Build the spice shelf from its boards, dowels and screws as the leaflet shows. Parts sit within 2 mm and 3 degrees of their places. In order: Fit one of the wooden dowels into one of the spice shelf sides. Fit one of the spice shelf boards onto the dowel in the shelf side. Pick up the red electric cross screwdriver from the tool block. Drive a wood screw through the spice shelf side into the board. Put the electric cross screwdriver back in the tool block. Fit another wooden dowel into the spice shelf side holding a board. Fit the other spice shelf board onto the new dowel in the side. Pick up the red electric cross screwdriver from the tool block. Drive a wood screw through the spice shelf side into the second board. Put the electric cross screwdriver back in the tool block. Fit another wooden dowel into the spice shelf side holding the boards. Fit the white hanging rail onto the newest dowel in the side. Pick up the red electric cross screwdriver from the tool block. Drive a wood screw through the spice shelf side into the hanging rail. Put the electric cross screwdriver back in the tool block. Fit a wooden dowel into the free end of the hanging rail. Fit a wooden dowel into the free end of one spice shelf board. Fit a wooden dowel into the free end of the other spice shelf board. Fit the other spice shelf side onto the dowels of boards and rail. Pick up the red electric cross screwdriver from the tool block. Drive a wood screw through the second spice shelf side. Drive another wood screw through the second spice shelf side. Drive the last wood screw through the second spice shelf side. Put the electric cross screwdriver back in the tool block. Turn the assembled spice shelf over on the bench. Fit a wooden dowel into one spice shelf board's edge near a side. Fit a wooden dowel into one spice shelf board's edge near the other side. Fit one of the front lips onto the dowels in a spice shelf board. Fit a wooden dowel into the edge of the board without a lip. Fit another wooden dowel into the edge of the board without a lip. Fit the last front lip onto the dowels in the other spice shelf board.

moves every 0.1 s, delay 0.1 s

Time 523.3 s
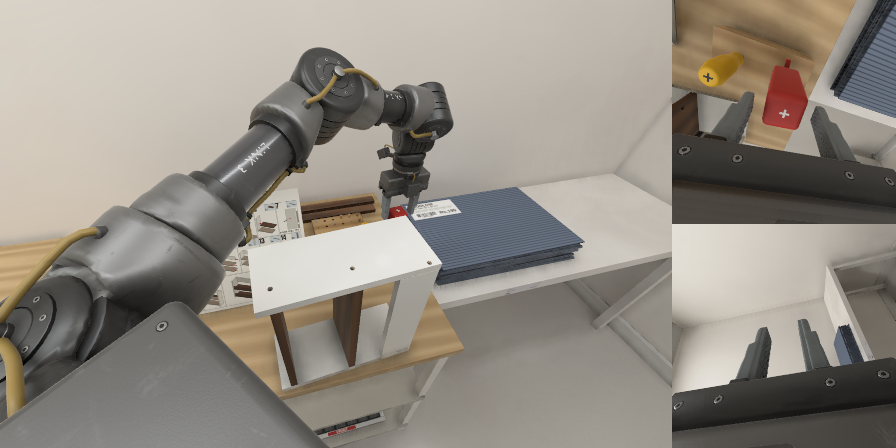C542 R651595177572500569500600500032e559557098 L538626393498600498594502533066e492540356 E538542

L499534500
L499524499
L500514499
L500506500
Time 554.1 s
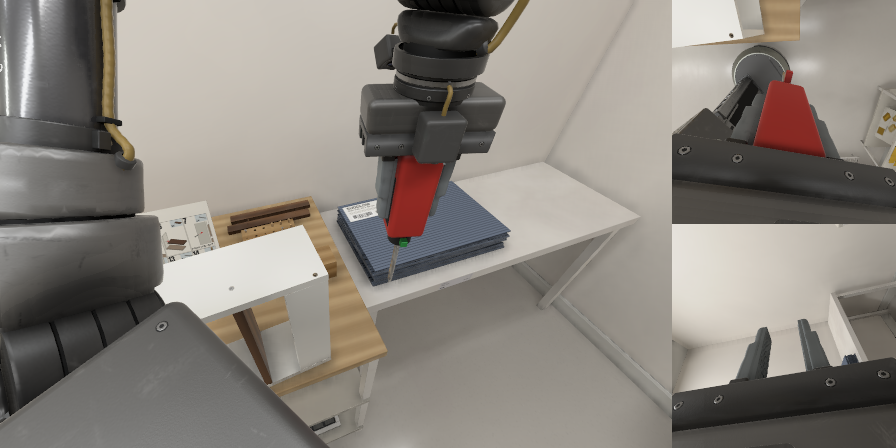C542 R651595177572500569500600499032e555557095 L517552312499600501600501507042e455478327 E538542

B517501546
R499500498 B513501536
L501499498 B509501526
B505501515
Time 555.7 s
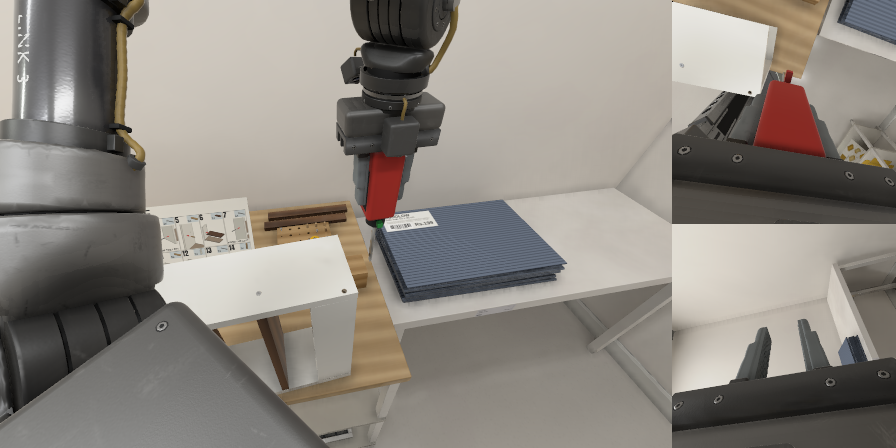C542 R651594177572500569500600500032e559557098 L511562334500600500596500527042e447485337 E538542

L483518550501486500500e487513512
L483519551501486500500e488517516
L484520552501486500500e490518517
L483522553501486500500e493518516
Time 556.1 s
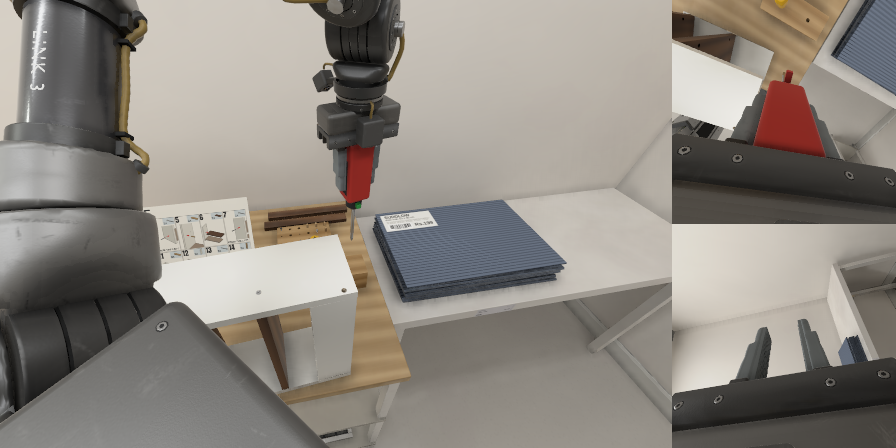C542 R651594177572500569500600500032e559557099 L504569352500600500590500543042e443490342 E538542

L483523553500486500500e495519515
L484522549500487499500e496518514
L485521548501487499500e498520515
L486522547501487500500e500522516
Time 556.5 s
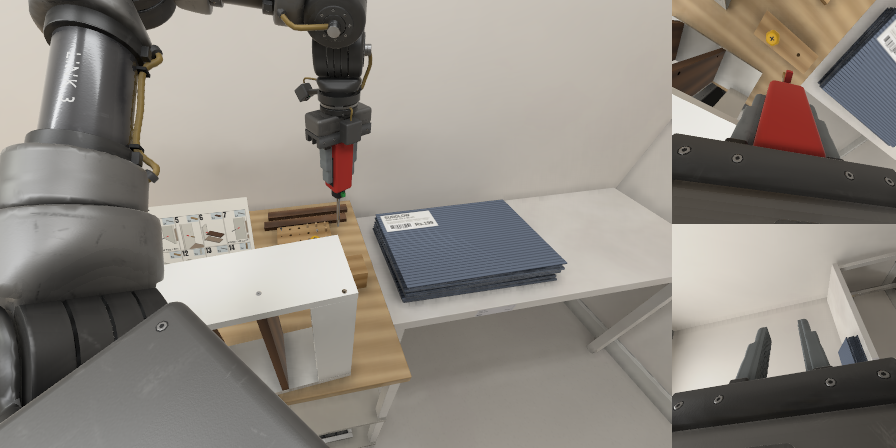C542 R651594177572500569500600500032e559557098 L497580375501600500579500561042e441500349 E538542

L485525549501486500500e504524516
L485528550501486500500e506523515
L484531549501486500500e509523514
L485533549501485500500
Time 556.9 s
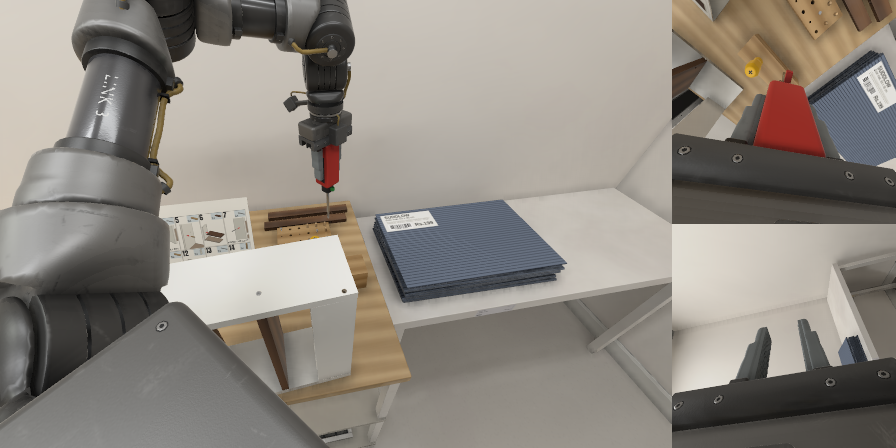C542 R651594177572500569500600500032e559557098 L491592394500600500566500575042e443509356 E538542

L485536549501484499500
L486539546501485499500e514540518
L487543543500485500500e518544516
L489548537500485500500e521548515
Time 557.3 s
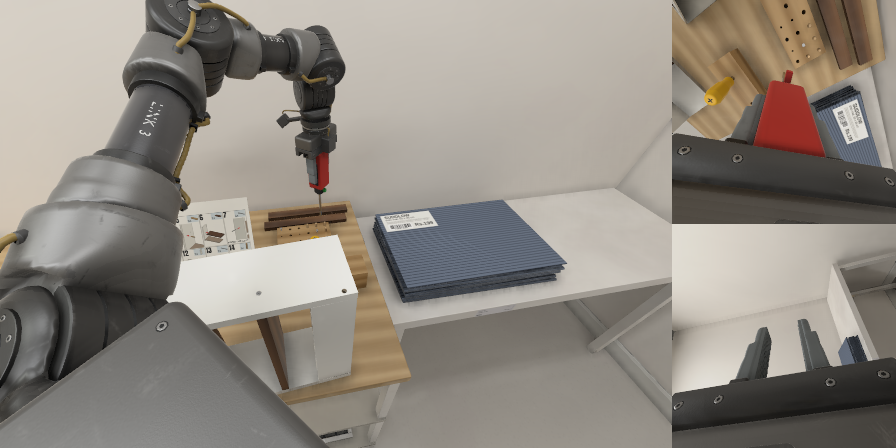C542 R651594177572500569500600500032e559557098 L485606411501600500551500586042e448520361 E538542

L491549532501485500500e521549512
L494541522501488500500
L497528513501492500500
L499513505
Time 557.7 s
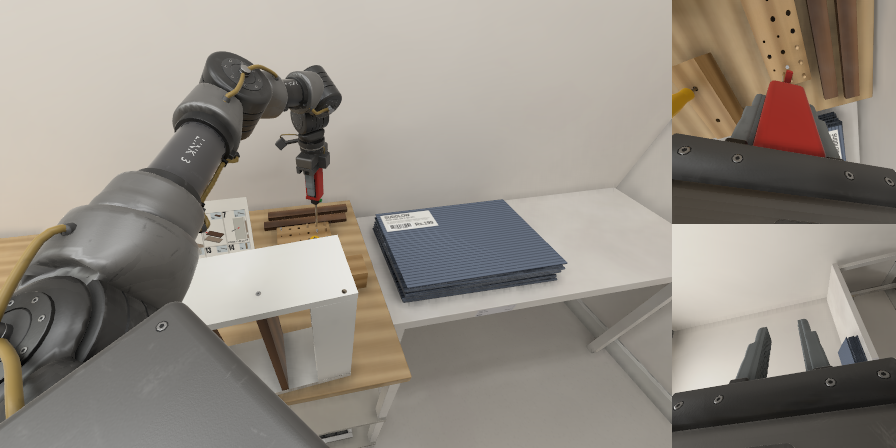C542 R651594177572500569500600499032e559557098 L481624422501600499534500594042e456538365 E538542

L500503501
hold
hold
hold
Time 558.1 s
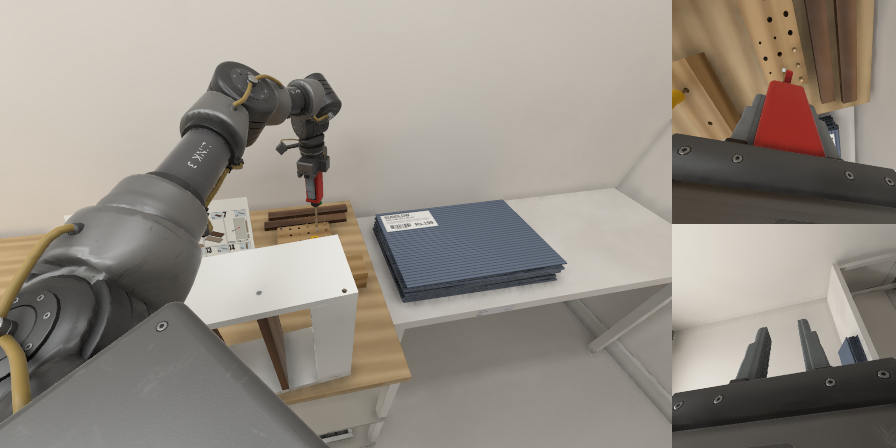C542 R651594177572500569500600500032e559557098 L481626423501600500532500595042e458542366 E538542

hold
hold
L501498499
hold
L501498500
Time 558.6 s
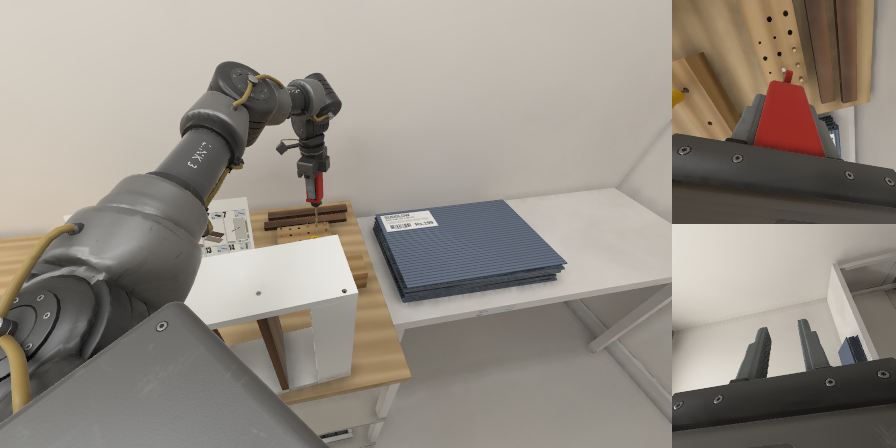C542 R651594177572500569500600500032e559557098 L482626423501600500532500595042e458542366 E538542

hold
hold
hold
L499500499
L499502499
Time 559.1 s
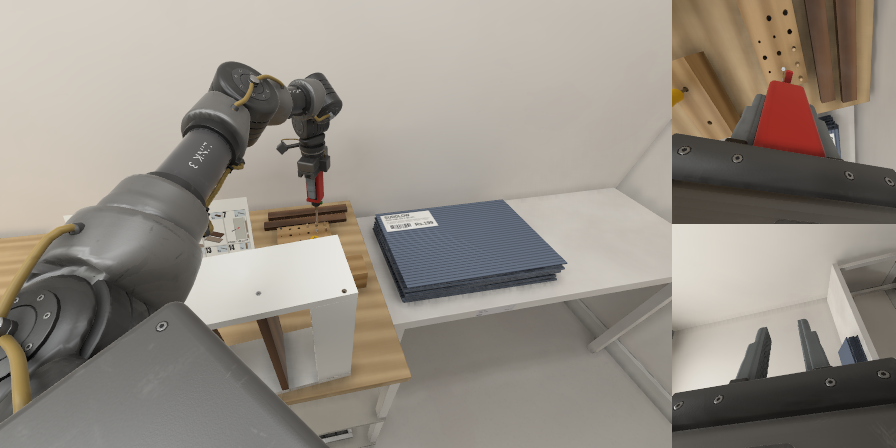C542 R651594177572500569500600500032e559557098 L482626423501600500532500595042e458542366 E538542

L498505499
L498507500500500499500
L498507500
L500506500
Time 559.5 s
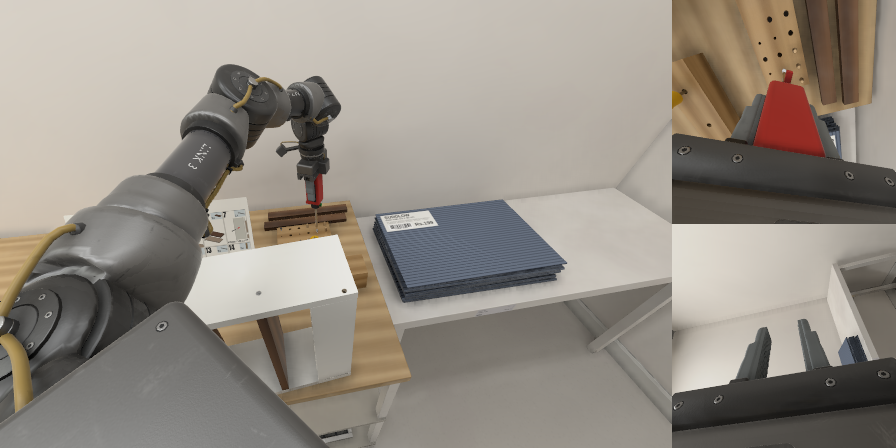C542 R651594177572500569500600500032e559557098 L481628423501600500532500595042e457543366 E538542

L500505500e501508501
L501504499
L500503499
hold
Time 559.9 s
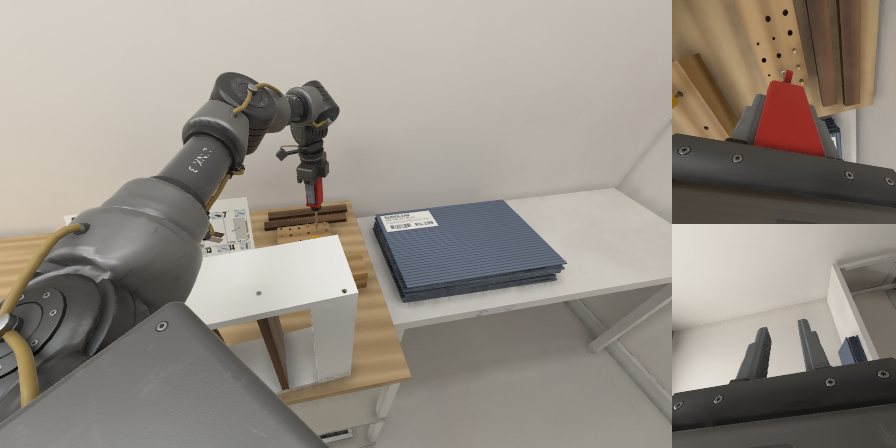C542 R651594177572500569500600500032e559557098 L481631423502600500532499595042e457546367 E538542

hold
hold
L500499500
L500496500
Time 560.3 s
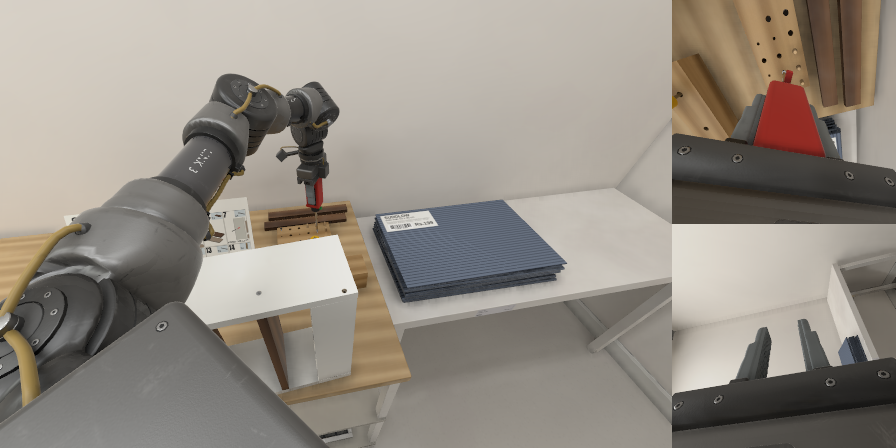C542 R651594177572500569500600500032e559557098 L481631423502600500532499595042e457546367 E538542

L500491500
L500484500
L500476499
L500472499
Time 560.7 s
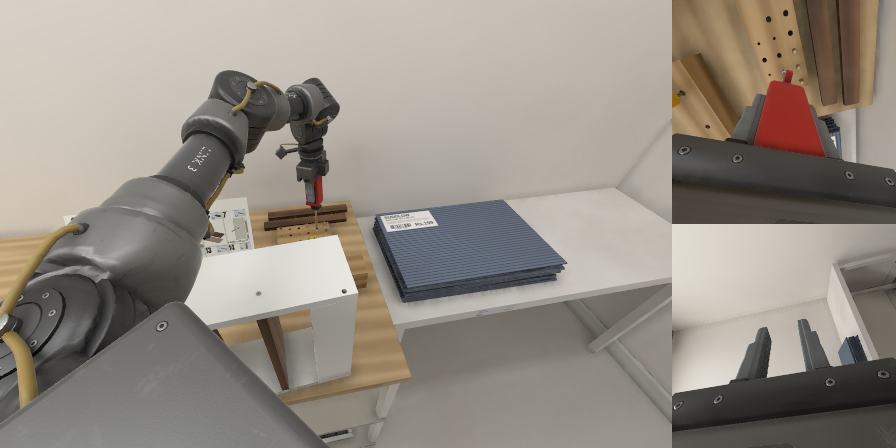C542 R651594177572500569500600500032e559557098 L481627423502600500532499595042e457543366 E538542

L500475499
L500483499
L500490500
L500496500
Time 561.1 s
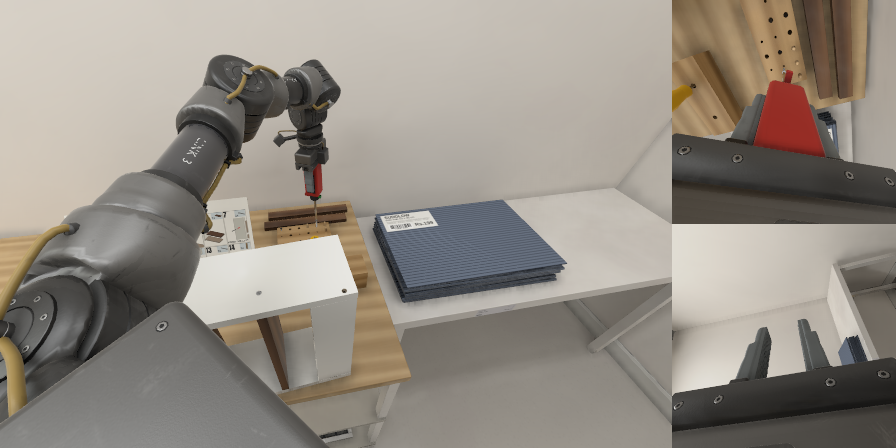C542 R651594177572500569500600500032e559557098 L481619423502600500532499595042e457539366 E538542

hold
hold
hold
L504491495500502499500
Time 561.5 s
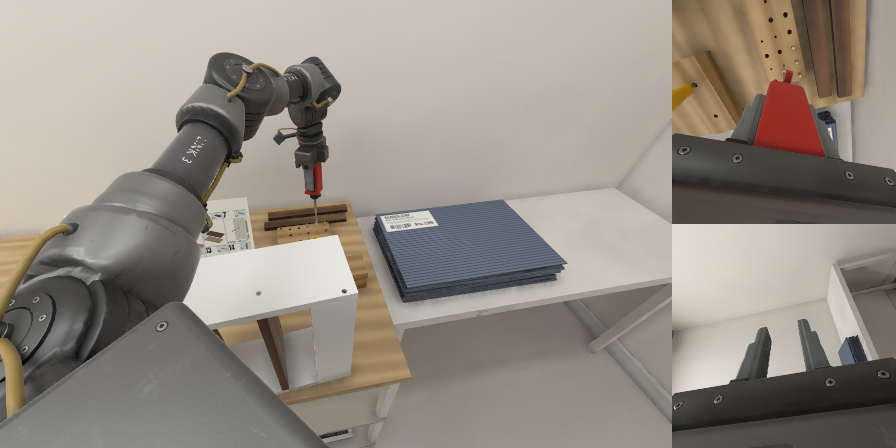C542 R651594177572500569500600500032e559557098 L481619423502600500532499595042e458539366 E538542

L509482489500505497500
L515468481499510494500
L519459474499513492500
L522450468499516491500
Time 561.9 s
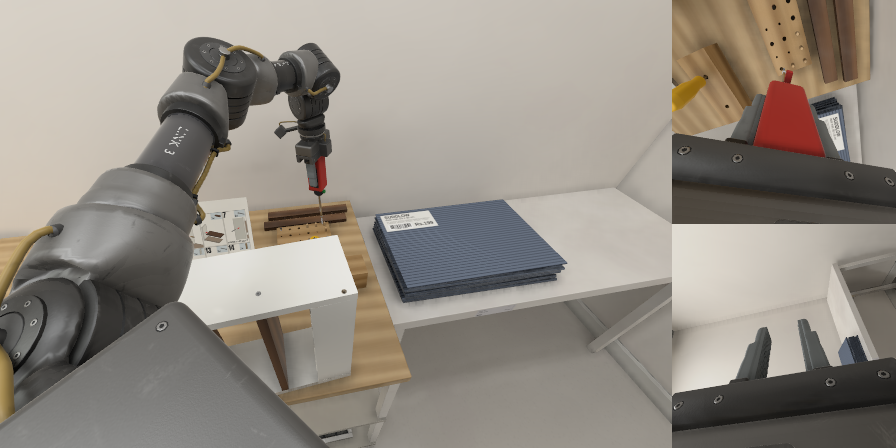C542 R651594177572500569500600500032e559557098 L485610418507600499541498591042e452534365 E538542

L523446464499517491500e475462487
L523445462499518491500e479462485
L522447460499519492500e483464484
L520451461500519493500e486468484
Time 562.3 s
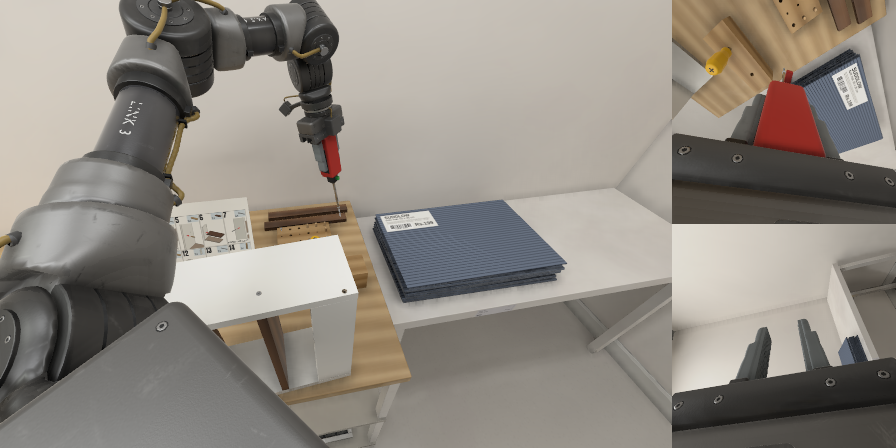C542 R651594177572500569500600500032e559557098 L495590404518598496561492579042e442520361 E538542

L518453461500518493500e488470484
L516455459500518494500e489475485
L515454456500520494500e490471481
L514454452501522495500e492470479
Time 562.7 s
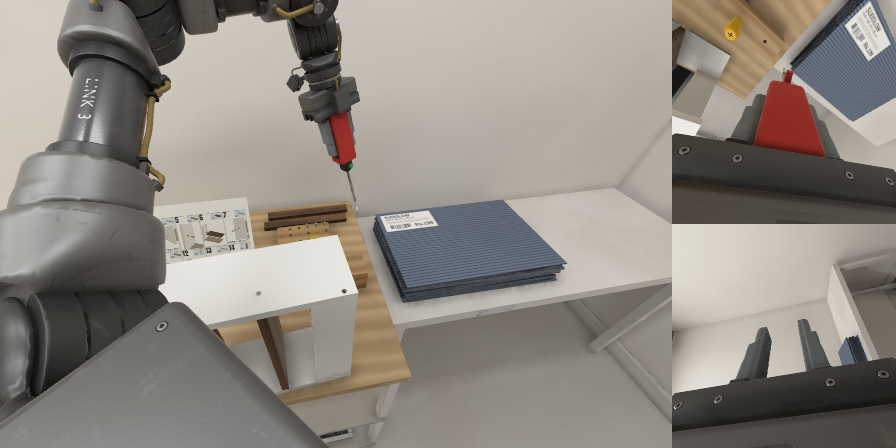C542 R651594177572500569500600500032e559557098 L502569386526596490580484558042e436505352 E538542

L512456449502522496500e493472480
L510460448502522497500e493477482
L508464447503523498500e495478482
L505470447503523499500e496480482
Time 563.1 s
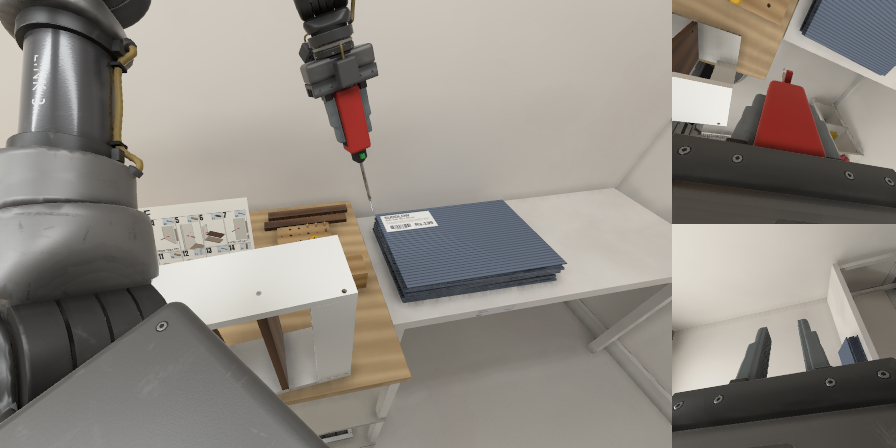C542 R651594177572500569500600500032e559557098 L506555368527595486592479534042e433498347 E538542

L503474446504523500500e497481482
L500479443505524502500e498481482
L497483439506526503500e500480480
L494490437507527505500e502480479
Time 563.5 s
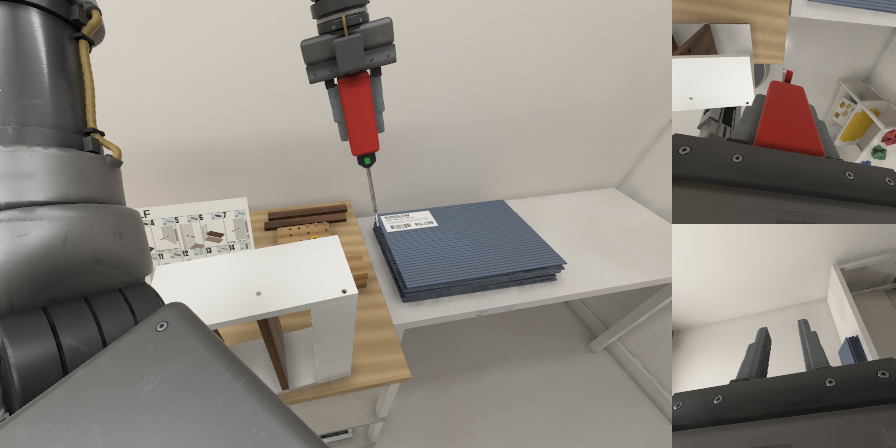C542 R651594177572500569500600500032e559557098 L507546346521597485598479501042e431490339 E538542

L492495437509527507500e505480478
L489500442510524509500e508480479
L488503448509521509500e510481479
L490505461507516508500
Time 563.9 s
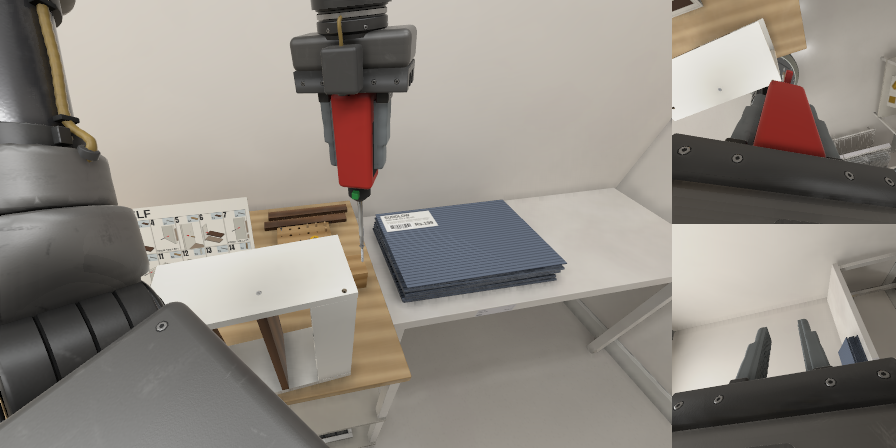C542 R651594177572500569500600500032e559557098 L503545320505600495592493462042e434480329 E538542

L492504474505511506500
L496502487502506503500e506498498
Le503501503
hold
